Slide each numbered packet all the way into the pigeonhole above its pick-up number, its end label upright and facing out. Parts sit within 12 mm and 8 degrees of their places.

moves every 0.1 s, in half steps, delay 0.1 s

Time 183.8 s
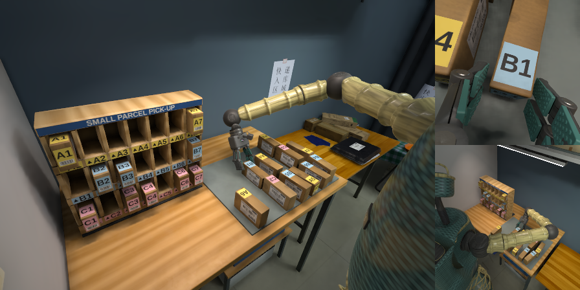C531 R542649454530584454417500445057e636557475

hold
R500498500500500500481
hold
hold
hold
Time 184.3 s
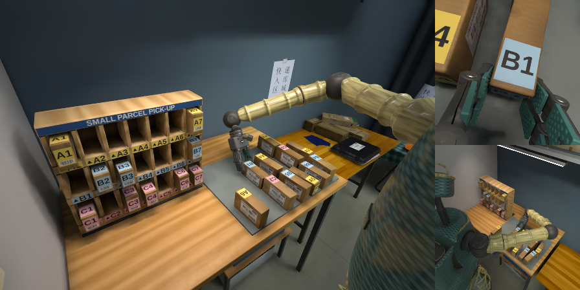C531 R542649454530584455417500445042e636557475

hold
R500500498500500500496
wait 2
R499476498
R499450498
R500424500e516474502
R499412498
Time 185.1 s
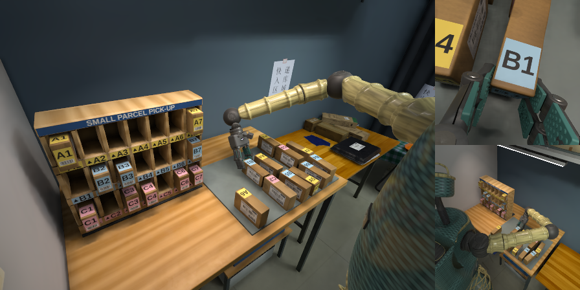C531 R542643454530584455417500445042e639553475

R494420492500504500500
R486438482500512500500
R469456458498530500500
R452468435498546500500e500498500
R441476420500554500500
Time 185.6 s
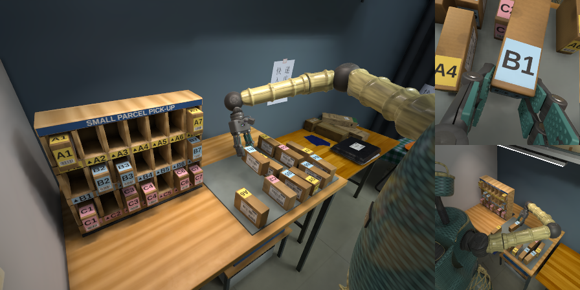C531 R537625447522584451409500459042e641547475

R434480414500556500500
R433484412500558500500e490498500
R431486409500560502500
R433486410500560502500
R433486412500558502500
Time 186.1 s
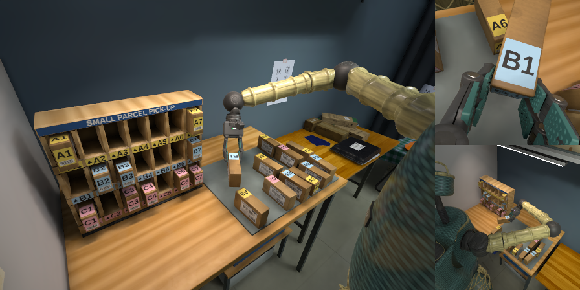C531 R520621425495585447401501511042e638544475

R431488411500558502500e468480496
R432488414500558502500e458476494
R436490417500556500500
R439488419500552502500
R444492425500548502500e430446481
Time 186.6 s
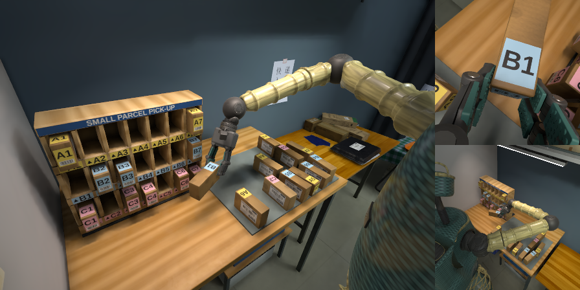C531 R501618400467585459422500563042e624534472

R449492432500544502500e424436473
R452492437500542500500e414420463
R451492439500540500500e414438463
R451492439500540500500e424484473
R451492439500540502500e424510475
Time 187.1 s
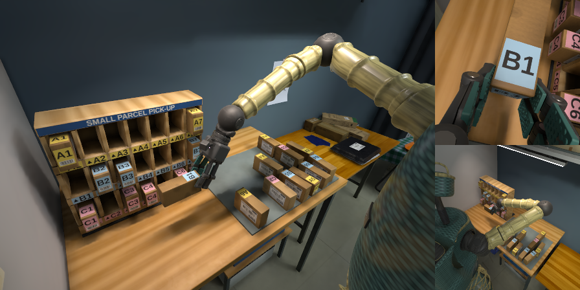C531 R488616384455585473450500586042e602520464

R448492436500544502500e413510469
R441490430500548502500e399508457
R434488422500550502500e389506446
R431488418501552502500e377508431
R429488419501556502500e372506418
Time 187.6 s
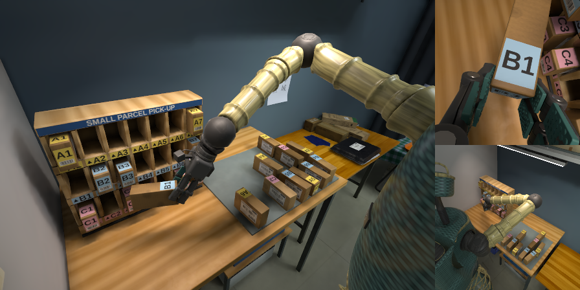C531 R473614366447585495491501600042e574522451

R429490419501556502500e375504406
R427488419501556502500e377502394
R425486420501556502500e386500386
R424486424501558502500e393504380
R423486426501558502500e403510376
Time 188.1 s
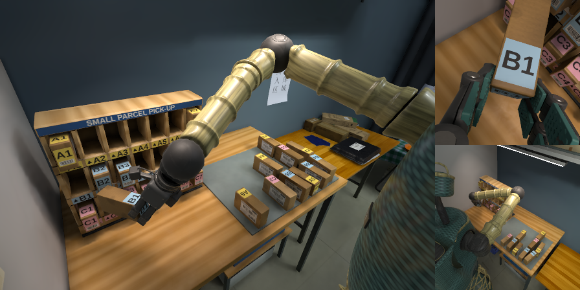C531 R453611345451584523542500591042e543523422

R422488430501556502500e412514372
R424488432502552500500e423518374
R437490446500542500500e442534401
R454490462500532502500e460534429
R473496483500518502500
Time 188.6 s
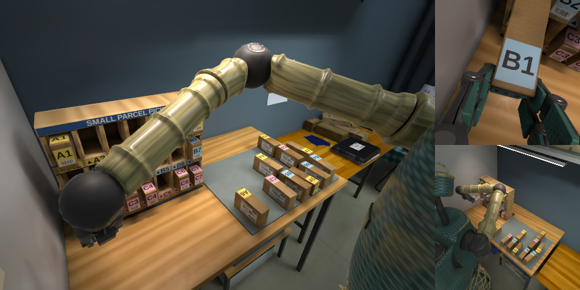C531 R434608327467584543579500561042e525530394

hold
R500498500
hold
R500498500502500500500
R489500512
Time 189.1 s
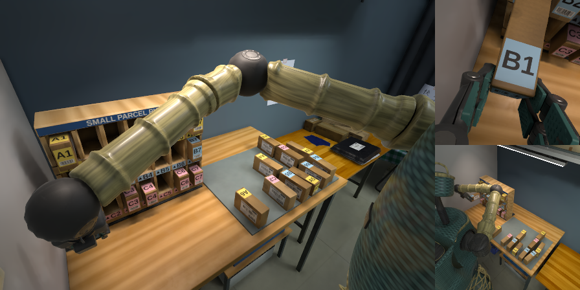C531 R432607326468584544582500557042e524530392

R479500528
R471498544e506508518
R467498550e507508520
R464500553e506508518
R463500551e505506514
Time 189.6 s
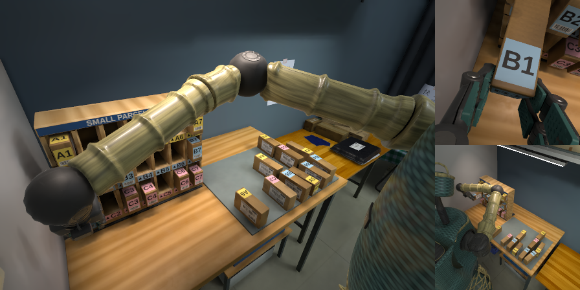C531 R425607336469584545582500557042e525531395

R463500551e505510514
R463500553
R464500553
R465500551
R468502546e502512509
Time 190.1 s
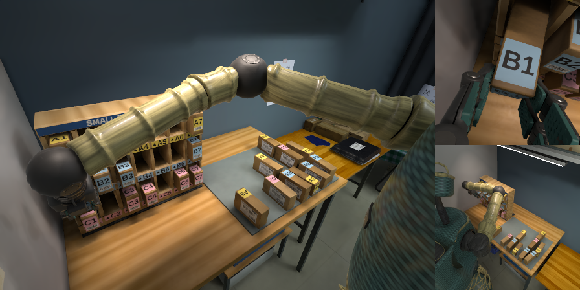C531 R415608350469584545582500557042e525533397

R474504539e503518511
R484504525e504508507
hold
R500500500
hold
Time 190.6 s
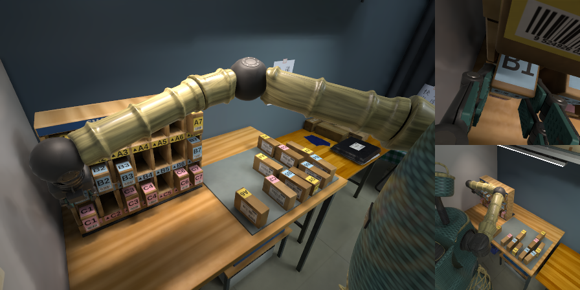C531 R410608357468583545582500557042e526535398

R500500500
hold
R500502500500500500510
R500502500500500500506
hold
hold
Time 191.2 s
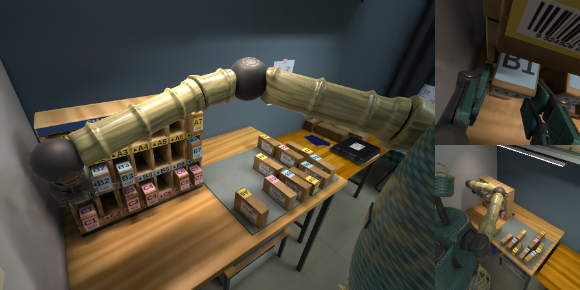C531 R410609357468584545582500557048e526535398

R506498491
R519498474
R529498456
R538498443e501492496
R548500446500494500500e504494507
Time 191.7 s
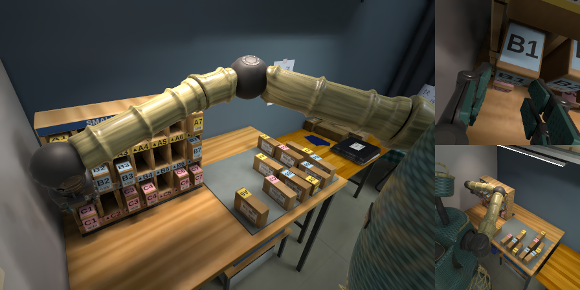C531 R415608351468583545582500558048e525533397

R557504470500482500500e518488535
R564504501498468500510e537484569
R580506528499454498500e561480603
R592510543499446498500e581482623
R599510551499442498500e595486628
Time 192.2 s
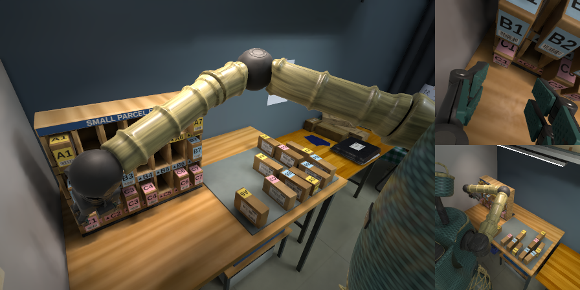C531 R433610348457583535563500578058e538529418

R597512550499440498500e600494621
R594512552499440498500e610496617
R594512554499440498500e616500608
R595510556499440498500e623500602
R595512556499440496500e626500592
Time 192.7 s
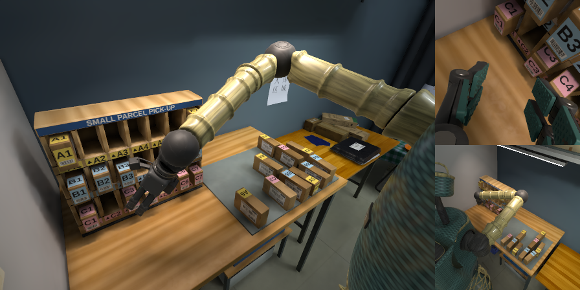C531 R458613362446584507513500599058e567528447

R596512554499440496500e627498580
R594512554499440498500e626496567
R592510555499442498500e621480554
R588510552499444498500e602448531
R581508548500448498500e586436517
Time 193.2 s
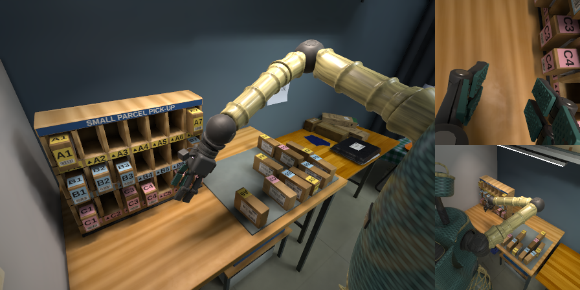C531 R483616377452585479460500592058e598523463

R574506545500452498500e582472520
R573506547500452498500e588520529
R577508549500452498500e592548535
R580510550500450498500e593558533
R586510552500444498500e596560529
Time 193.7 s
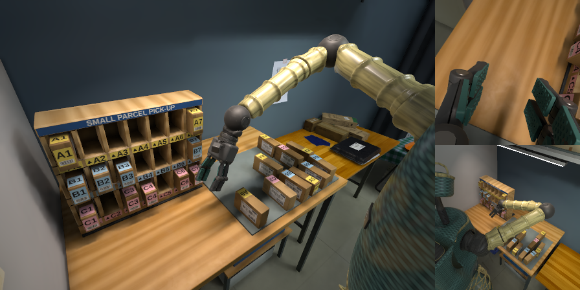C531 R504618389466586461424500565058e622527471

R592510555500440498500e593558523
R595510560500440500500
R593510559500440500500
R595508560498438500500
R593508558499438498500e557526503
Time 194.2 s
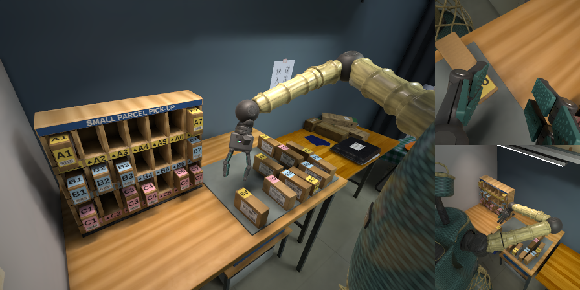C531 R532621406494586449401499511058e644538474

R593508559499440498500
R594508562498440500500
R593508559496440499500
R585506556497444497500e532510497
R565506545499456496500e527508498
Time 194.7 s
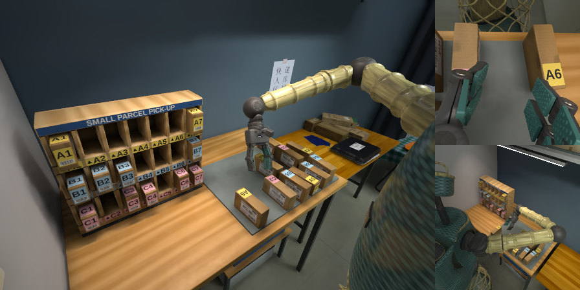C531 R556623421521584451409499459058e657542474

R542504529499470498500
R521500513499484498500
hold
R500500500
hold
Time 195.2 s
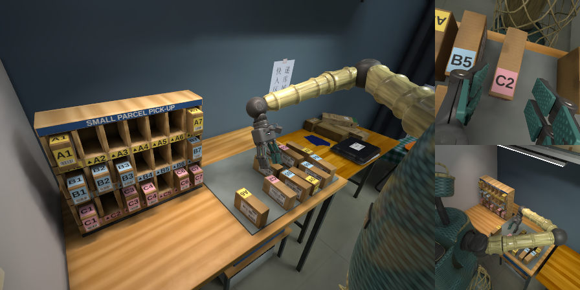C531 R562624425529584454416500447058e659542474

R500506500
R500522500
R498540500
R498554500
R500562500
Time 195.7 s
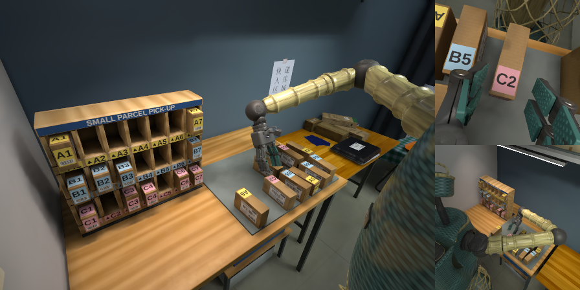C531 R562630425529584454416500446058e657544474

R500566500e489526503
R500564500e487528503
R498558500e485524503
R500544500e489516502
R500522498e496508501
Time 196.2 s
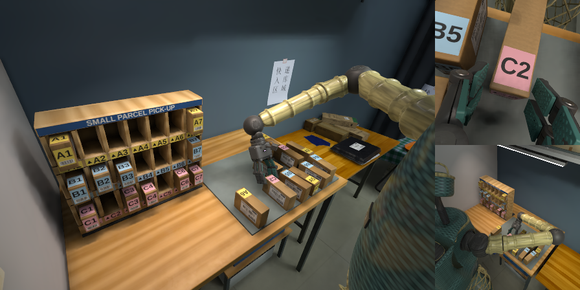C531 R562647426530584454416500446058e653550475

R500504498e502502499
hold
R500500498502500500480
hold
R499500498500500500500
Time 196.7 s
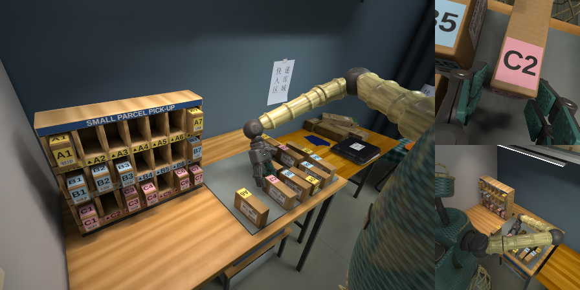C531 R562648426529584454416500446045e653551475

hold
hold
R500500500500500500496
hold
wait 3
R500476500
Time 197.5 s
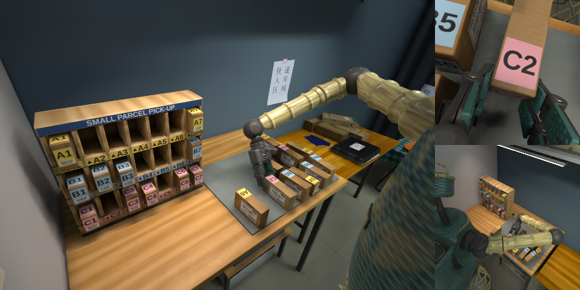C531 R562648426529584454416500446042e653551475

R500448500
R499422498
R497412495498502500500e519472496
R492418492498506500500e519478496
R481438485500516498500e509484498
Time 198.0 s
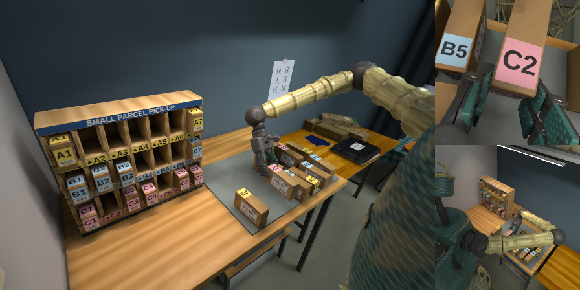C531 R561629425527584454414499448042e658544474

R459460467500532498500
R436472450500548500500
R422482438500556500500
R419486435500560500500e468494503
R418490433500562502500e471494501
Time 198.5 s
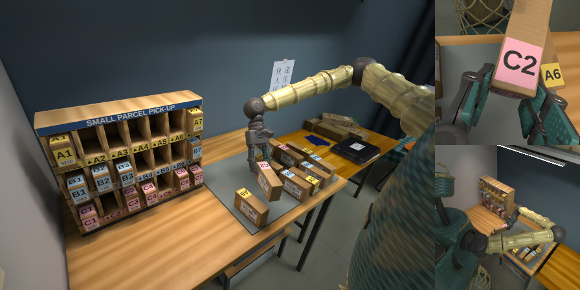C531 R545622412507585448401501489042e652540474

R418492433501562502500e465486502
R417494435502560500500e454482501
R415490436501560502500e439470496
R419496435500558500500e432464494
R424494438500556500500e424452490
